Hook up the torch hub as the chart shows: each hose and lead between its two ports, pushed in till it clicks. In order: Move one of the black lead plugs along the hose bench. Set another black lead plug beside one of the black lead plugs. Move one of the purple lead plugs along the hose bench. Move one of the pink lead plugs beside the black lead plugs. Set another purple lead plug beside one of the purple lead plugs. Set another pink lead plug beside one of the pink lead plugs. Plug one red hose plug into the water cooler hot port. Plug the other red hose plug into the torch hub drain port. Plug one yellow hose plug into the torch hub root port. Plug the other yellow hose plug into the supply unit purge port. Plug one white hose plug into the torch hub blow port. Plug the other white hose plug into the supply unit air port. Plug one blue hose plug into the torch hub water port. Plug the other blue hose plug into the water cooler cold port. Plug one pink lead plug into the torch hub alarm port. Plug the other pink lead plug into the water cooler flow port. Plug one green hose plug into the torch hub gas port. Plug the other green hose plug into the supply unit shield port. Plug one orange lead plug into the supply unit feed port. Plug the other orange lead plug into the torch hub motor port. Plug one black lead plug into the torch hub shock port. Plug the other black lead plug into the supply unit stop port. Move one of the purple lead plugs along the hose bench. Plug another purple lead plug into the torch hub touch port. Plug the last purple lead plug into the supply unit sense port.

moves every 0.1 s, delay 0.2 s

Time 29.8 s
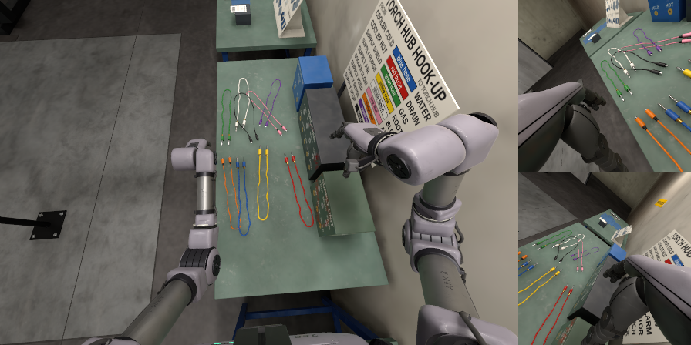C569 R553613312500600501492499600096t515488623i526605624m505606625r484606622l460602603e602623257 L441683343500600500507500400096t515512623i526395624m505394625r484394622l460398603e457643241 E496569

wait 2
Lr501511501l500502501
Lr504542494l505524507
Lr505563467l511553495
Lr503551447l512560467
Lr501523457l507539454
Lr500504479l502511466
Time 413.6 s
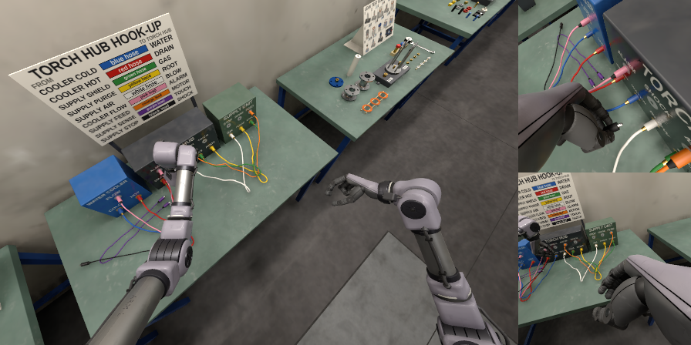C564 R558647303437572471473515595023t515528625i522566625m505566625r489540566l473538559e611630215 L416684343528586543565450557008t515465624i521443626m505442625r488457556l472460551e439636258 E500564

hold
hold
hold
L495500504498498498500
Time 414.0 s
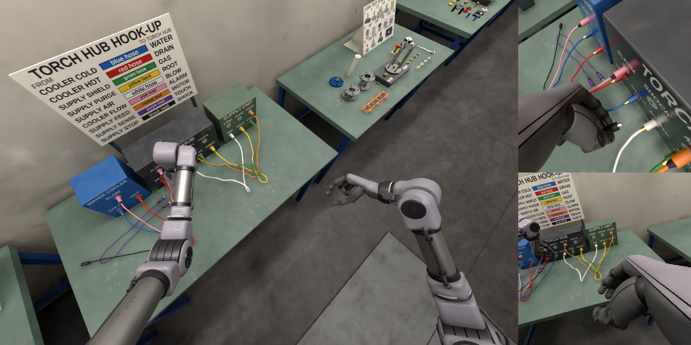C564 R558647303437572471473515595023t515528625i522566625m505566625r489540566l473538559e611630215 L416684343528586543565450557008t515465624i521443625m505442625r488457556l472460551e439637258 E500564

L489499510496496496500
L484498516495495496500
L483498517495495496500
L484499516496497497500
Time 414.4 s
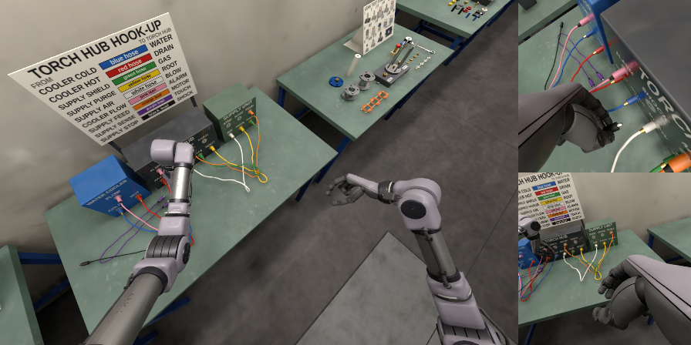C564 R558647303437572471473514595023t515528625i522566625m505566625r489540566l473538559e611630215 L413684346529586541561450561008t515465624i521443625m505442625r488457556l472460551e435631264 E500564

L486499514498498498500
L490499511
L492499508
L494499506
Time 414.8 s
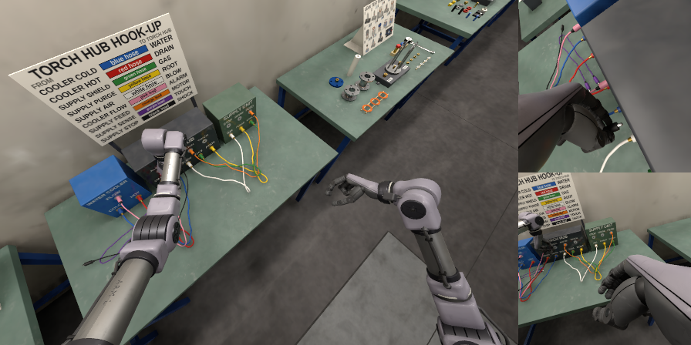C564 R558647303437572471473514595023t515528625i522566625m505566625r489540566l473538559e611630215 L407684352531587538556451566008t514465624i521443625m505442625r488457556l472460551e432621274 E500564

L495499505500500501500
L498499504
hold
L499498502
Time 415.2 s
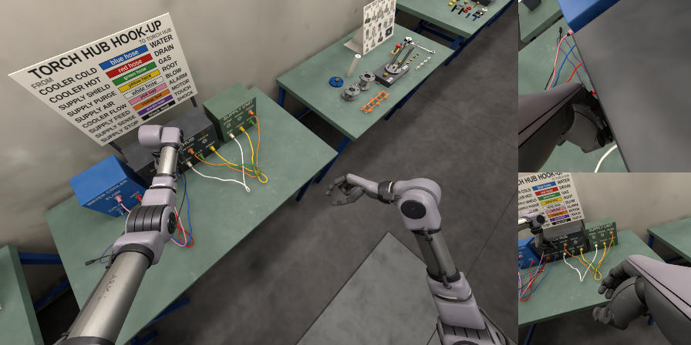C564 R558647303437572471473515595023t515528625i522566625m505566625r489540566l473538559e611630215 L405684354531587538557451566007t514465624i521443625m505442625r488457556l472460551e431617276 E500564

hold
L499498502501500500500t504482494i499510497m500508496
L498498504t505471487i499516493m500514492r500500501l500500501
L497498505501500501500t506465482i498520491m500517490
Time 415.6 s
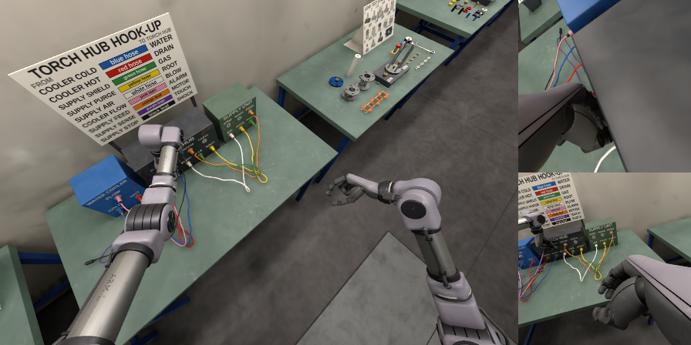C564 R558647303437572471473515595023t515528625i522566625m505566625r489540566l473538559e611630215 L405684355531587538557451566007t514465624i521443625m505442625r488457556l472460551e431617276 E500564

L496497506t506465482
L496496507t507465482i498521491m500518490
L495495507502500501500r500500499l500500499
L495495507
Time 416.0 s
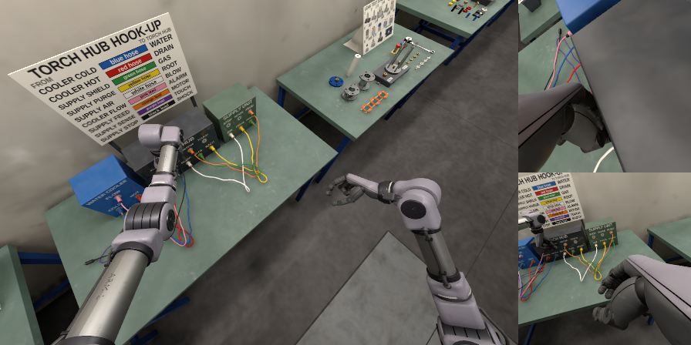C564 R558647303437572471473515595023t515528625i522566625m505566625r489540566l473538559e611630215 L404684355531587538557451566005t513463624i521443625m505442625r488457557l472460552e431615278 E500564

L496495507
L498495507
hold
hold
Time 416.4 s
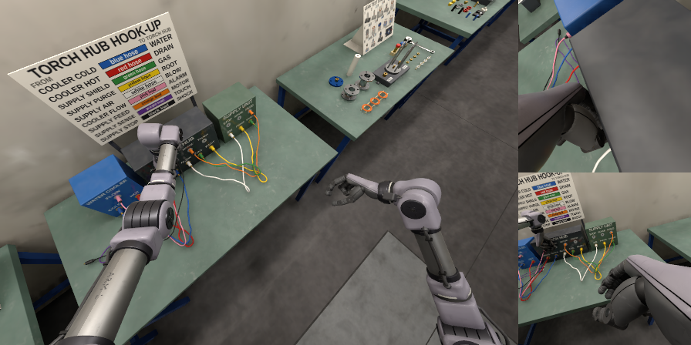C564 R558647303437572471473515595023t515528625i522566625m505566625r489540566l473538559e611630216 L403683356530587538557451566005t514463624i521443626m505442625r488457556l472460551e431614279 E500564

hold
L499499503501500500500t503482493i499512495m500510495
L500501500500500499500t500501500i500501500m500501500
L500501500i500499500m500499500
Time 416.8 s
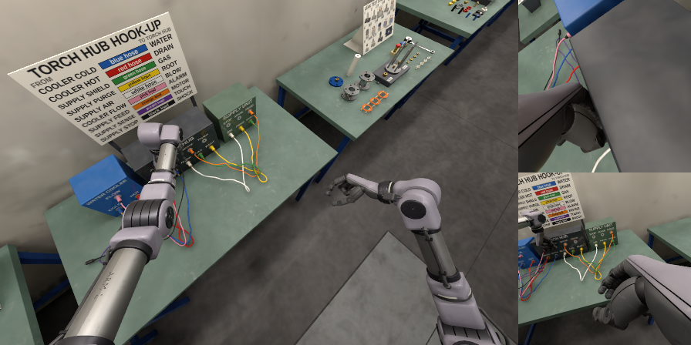C564 R558647303437572471473515595023t515528625i522566625m505566625r489540566l473538559e611630215 L404683356530587539557451566006t514463624i521443626m505442625r488457556l472460551e431615278 E500564

hold
L500499500t500499500i500499500m500499500
L500497497t500500499i500499500m500499500
L500492486t500504499i500495499m500495499r500500501
